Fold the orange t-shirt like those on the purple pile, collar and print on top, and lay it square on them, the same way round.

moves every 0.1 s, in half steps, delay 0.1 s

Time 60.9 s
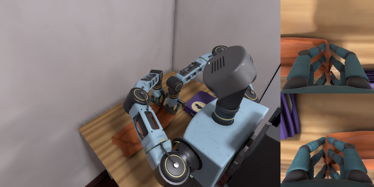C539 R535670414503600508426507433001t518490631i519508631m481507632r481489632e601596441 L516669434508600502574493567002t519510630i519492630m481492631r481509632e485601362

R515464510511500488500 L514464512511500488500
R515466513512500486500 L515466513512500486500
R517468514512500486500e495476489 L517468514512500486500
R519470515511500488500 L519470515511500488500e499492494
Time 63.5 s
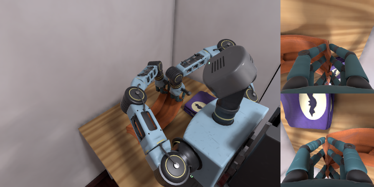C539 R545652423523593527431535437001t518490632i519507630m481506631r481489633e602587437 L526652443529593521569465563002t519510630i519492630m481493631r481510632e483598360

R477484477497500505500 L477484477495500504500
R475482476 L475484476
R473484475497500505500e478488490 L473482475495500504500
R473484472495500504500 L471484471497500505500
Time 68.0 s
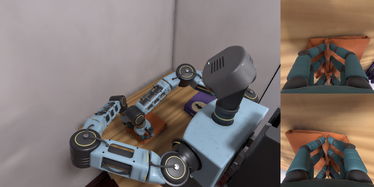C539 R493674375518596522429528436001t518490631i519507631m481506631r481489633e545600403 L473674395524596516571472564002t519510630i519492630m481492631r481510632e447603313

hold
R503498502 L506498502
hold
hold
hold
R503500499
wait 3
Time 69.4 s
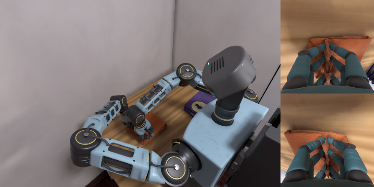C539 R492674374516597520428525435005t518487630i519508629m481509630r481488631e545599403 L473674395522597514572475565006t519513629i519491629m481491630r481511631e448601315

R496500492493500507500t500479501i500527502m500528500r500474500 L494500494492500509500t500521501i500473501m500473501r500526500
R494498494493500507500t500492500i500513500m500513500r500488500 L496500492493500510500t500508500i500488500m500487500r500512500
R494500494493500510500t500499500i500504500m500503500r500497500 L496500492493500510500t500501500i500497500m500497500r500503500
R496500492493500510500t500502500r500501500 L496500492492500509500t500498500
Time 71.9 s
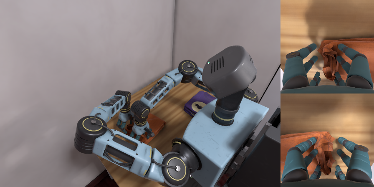C539 R485674368493600499426494433052t518466631i519534631m481534631r481466631e549600412 L466674388498600492574507567052t519534631i519466631m481466631r481534631e451596321

R491498489497500505500 L491498489
R491498489 L491498489498500503500
R491500489498500503500 L489498488498500503500
R489500488498500503500e493500488 L489500488498500503500
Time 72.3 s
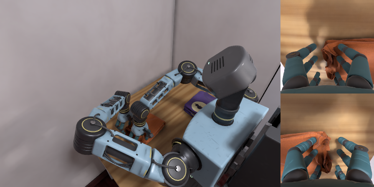C539 R483674366491600497426491433052t518466631i519534631m481534631r481466631e548601411 L464674386496600491574509567052t519534631i519466631m481466631r481534631e451595320

R489500488498500503500 L489500488498500503500
R489498488498500503500 L489500488498500503500e502494497
R489498488496500502500 L489498488497500505500
R491500489496500502500 L489498488
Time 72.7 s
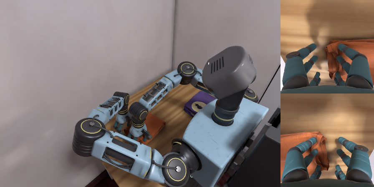C539 R480674364489599496426489433052t518466631i519534631m481534631r481466631e547601409 L461674384495599490574511567052t519534631i519466631m481466631r481534631e451595319

R491500489497500505500 L491498489496500502500
R491500489 L491498489496500502500
R491496489 L491496489
R492492490 L492492490
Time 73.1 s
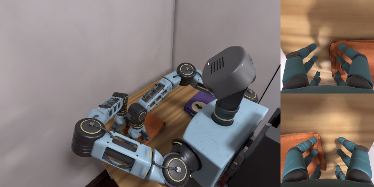C539 R478674362487599494426487434052t518466631i519534631m481534631r481466631e546602408 L459674382493599488574513566052t519534631i519466631m481466631r481534631e451594318

R494486491 L491488492
R494484491 L493484493
R496482492 L494482494
R494484494 L496482492
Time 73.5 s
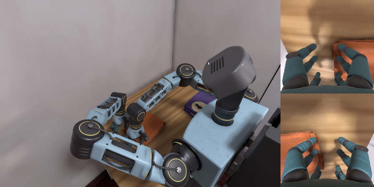C539 R477672360487599494426487434052t518466631i519534631m481534631r481466631e546602406 L457672381493599488574513566052t519534631i519466631m481466631r481534631e451594316

R498488496
R499492497
hold
hold
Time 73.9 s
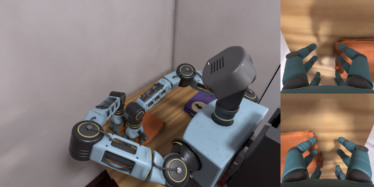C539 R476670360487599494426487434052t518466631i519534631m481534631r481466631e545601406 L457670380493599488574513566052t519534631i519466631m481466631r481534631e451594315

hold
R506496502t500495500i500505500m500505500r500495500 L506494499503498499500t500505500i500495500m500495500r500505500
R511492502502498497500 L509492501
R514490504503496495500i500504500r500496500 L513488502505496496500i500496500r500504500
R517488504506496494500 L518486502505496496500
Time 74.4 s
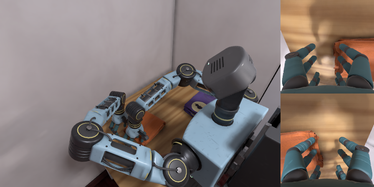C539 R477669360489599495427488433061t518462631i519538631m481538631r481462631e546601406 L458669380494599489573512567061t519539631i519462631m481462631r481538631e451593314

R519488508506496494500 L518486502506496494500
R520488509507494493500 L519486503507494493500
R521488512507494493500 L520488506508494491500
R523490513508494491500 L520490509508494491500
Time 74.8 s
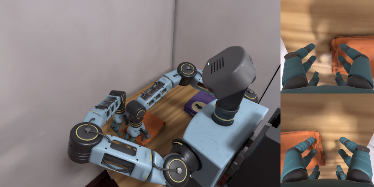C539 R480667362492600499429494430061t518461631i519539631m481539631r481461631e546599406 L461667381498600493571506570061t519539631i519461631m481461631r481539631e450593312

R523494516508494491500 L521496512508494491500
R525500517508494491500 L522500515508494491500
R524504521508496491500e503490499 L523504516508494491500
R523508523508496491500e503492499 L522506517508496491500
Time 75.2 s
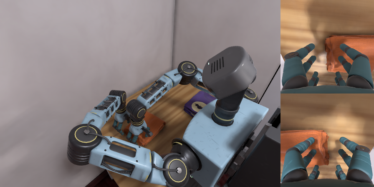C539 R484667365497600503431500428061t518461631i519539631m481539631r481461631e547598407 L464667384503600498569499573061t519539631i519461631m481461631r481539631e450594312

R519510522510496492500e501496498 L520510516508496491500
R517512518508496491500 L517512514508496491500
R513514513 L513514509
R509516508505498496500 L508514506505498496500
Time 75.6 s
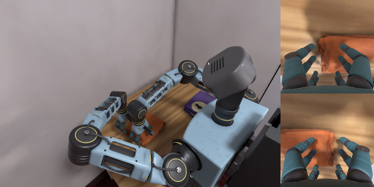C539 R487669368502600508433507426061t518461631i519539631m481539631r481461631e547598406 L467669386508600502567493574061t519539631i519461631m481461631r481539631e449596312

R507516504 L507516504
R503516502 L505516503
R503514502 L504516501
R503512499 L503512499
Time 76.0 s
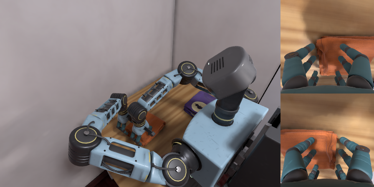C539 R487672369502600509433509426061t518461631i519539631m481539631r481461631e547599406 L468672387509600504567491574061t519539631i519461631m481461631r481539631e449597312

R503508499
hold
L503500499
hold
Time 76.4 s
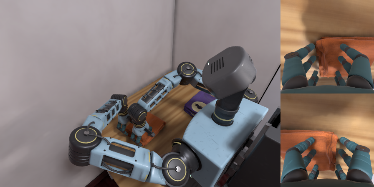C539 R487673369502600509433509426061t518461631i519539631m481539631r481461631e547600406 L468673387509600504567491574061t519539631i519461631m481461631r481539631e449598313

hold
R504502501t500503500i500495500m500495500r500505500 L502502501t500497500i500505500m500505500r500495500
R503506502t500510499i500484498m500484498r500516498 L502506501t500490499i500515498m500515498r500485498
R503510502t500505499i500492499m500492499r500508499 L502510501t500495500i500508500m500507500r500493500
R503514502t500499500i500503500m500503500r500497500 L502514501t500501500i500498500m500498500r500503500e502498508
R503514502 L502516501i500493501
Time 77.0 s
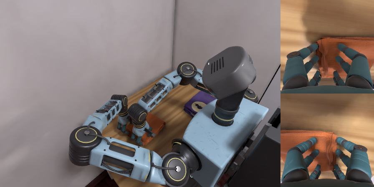C539 R487674369503600509433509426045t518468630i519529630m481529630r481471630e546600407 L467674387509600504567491574046t519533631i519471630m481470630r481530630e449598313

R503514502m500506501 L503516502500502500500
R503512502 L503512502
R503510502 L503510502
R502506501 L502506501
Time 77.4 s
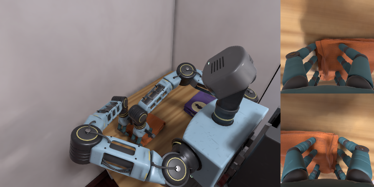C539 R487677370502600509433509426056t518464631i519536631m481536631r481464631e546601407 L467677388509600503567491573056t519536631i519464631m481464631r481536631e449598314

hold
hold
R503500499
Lt500501501
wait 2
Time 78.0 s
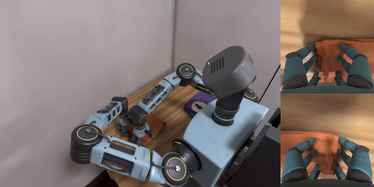C539 R487678370503600509433509426056t518464631i519536631m481536631r481464631e546602407 L467678388509600504567491573057t519537632i519464631m481464631r481536631e449598315

R502502501 L503500499
R502504501t500499500 L503502499
R503506502 L503504499
R504506501 L503504499
R503506499 Lt500499499
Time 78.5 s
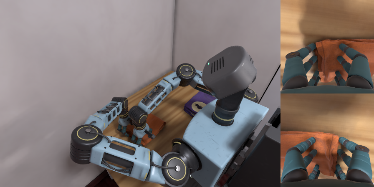C539 R487678370503600509433509426057t518463631i519536631m481536631r481464631e546602407 L467678388509599504567491573057t519537632i519464631m481464631r481536631e449599315

R503506499 L503502499
L503504499
Rt500500501
R502506501
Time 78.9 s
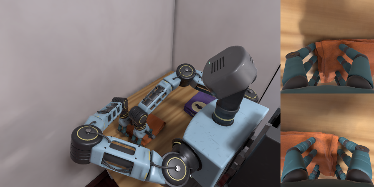C539 R487679370503600509433509426057t518463631i519536631m481536631r481464631e546602407 L468679388509599504567491573056t519536631i519464631m481464631r481536631e449599315

L502504501
R502504501 Lr500500501
Lt500500501
hold
Rr500499501
R502506501i500500501 L503504499r500501500
Rt501500500
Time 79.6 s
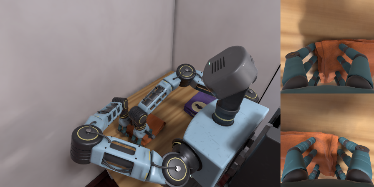C539 R487679370503600509433509426057t519463631i519536631m481536631r481463632e546602407 L468679388509599504567491573056t519536631i519464631m481464631r481536631e449599315

Ri500501501
hold
Rr500499500
hold
R503506502t500505500i500495500m500495500r500505500 Lt500495500i500505500m500505500r500495500
R505506503 L503504502
R507504504501502498500m500495500r500505500 L507504504t500495500m500505500r500495500
R508504506t500505500i500495500m500495500r500505500 L507504504500500500500t500495500i500505500m500505500r500495500
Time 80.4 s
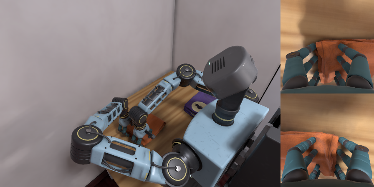C539 R488679370503600509433509426053t519466631i519535631m481533631r481466632e546602407 L468679388509599504567491573051t519534631i519467631m481467631r481533631e449599315

R508504506503500499500t500505500i500495500m500495500r500505500 L507504504t500495500i500505500m500505500r500495500
R508504506503500499500t500505500i500495500m500495500r500506500 L507504504501500498500t500495500i500505500m500505500r500495500
R508504506t500505500i500495500m500494500r500505500 L508504506t500495500i500505500m500505500r500494500
R507504507501500498500t500505500i500495500m500494500r500506500 L508506506501500498500t500495500i500505500m500505500r500494500
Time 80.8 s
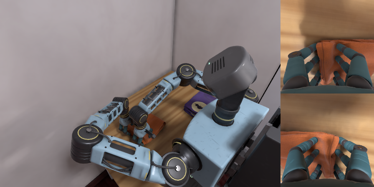C539 R489679371504599511433510427044t519471631i519531631m481528631r481471631e546602408 L469679389510599505567489573041t519529631i519471631m481472631r481529631e449599316

R507504507501500498500t500505500i500495500m500494500r500506500 L508506506501500498500t500495500i500505500m500505500r500494500
R507506507504500498500t500505500i500495500m500494500r500506500 L508504506501500498500t500495500i500505500m500505500r500494500
R508506506t500505500i500495500m500494500r500506500 L508504506501500498500t500495500i500505500m500505500r500494500
R508504506504500498500t500505500i500495500m500494500r500506500 L507506507502500497500t500495500i500505500m500505500r500494500
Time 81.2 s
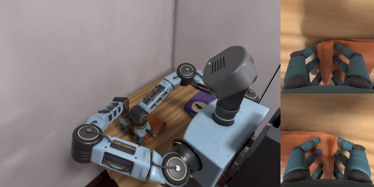C539 R489679372505599512433512427035t519476631i519527631m481521631r481477631e546602408 L470679390511599507567488573032t519524631i519476631m481478631r481523631e449600316

R509504508t500505500i500495500m500494500r500506500 L507506507t500495500i500505500m500505500r500494500
R507504507504500498500t500505500i500495500m500494500r500506500 L508504506502500497500t500495500i500506500m500505500r500494500
R507504507502500497500t500505500i500495500m500494500r500506500 L508504506t500495500m500505500r500494500
R507506507t500505500i500495500m500494500r500506500 L507504504501500498500t500495500i500506500m500505500r500494500
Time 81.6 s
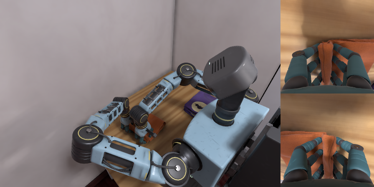C539 R490679373507599514433515427025t519482631i519523631m481515632r481482632e547602408 L471679391513599508567485573022t519518631i519480632m481482631r481517632e449600316

Rt500505500i500495500m500493499r500506499 L507506504t500495500i500506499m500505500r500494499
R505504503t500505500i500494500m500493499r500507499 L505506503t500495500i500507499m500506500r500493499
Rt500505500i500494500m500493499 Lt500497500i500507499m500506499
Rt500505500i500494500r500506500 L502504501t500501500i500507499m500507499r500494500
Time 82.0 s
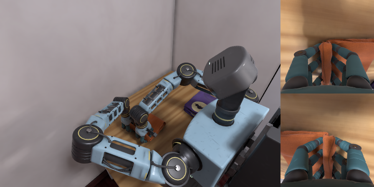C539 R491678374508599514434516427017t518486631i519518632m481511632r481486632e547601408 L472678392513599509566484573016t519515631i519482632m481486632r481513632e449600316

R502506501t500501499i500493499m500498499r500501499 Li500502499m500507499r500498499
Rt500500499i500493499 Lm500507499
Ri500492499 L503506499t500491497i500515494m500514494r500485494
Lt500479490i500533482m500530481r500467481
Rt500501500i500492499r500501500 Lt500470482i500544468m500541466r500456466
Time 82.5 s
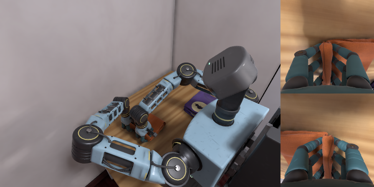C539 R491679374508599514434516427013t518485631i519514632m481511632r481485631e547602408 L471678392514599509566484573011t518514631i519486631m481490632r481513632e449600316

Rt500509497i500485494m500485494r500513495 Lt500471481i500541467m500542464r500455463
Rt500521490i500468481m500469481r500531483 Lt500472483i500540469m500541465r500456464
R503506499t500530481i500457465m500458465r500543468
Rt500530481i500458464m500458463r500543466 Lt501473483
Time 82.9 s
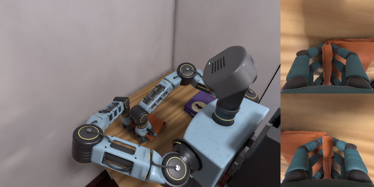C539 R491679374508599514434516427006t518488630i519510631m481508631r481488630e547602408 L472678392514599509566484573005t518511629i519490629m481491631r481511631e449600316

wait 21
R501498498 L500500500
R503490499 L500492500
R503480499499500502500 L502482501
R504472501 L503472499499500502500i500539469
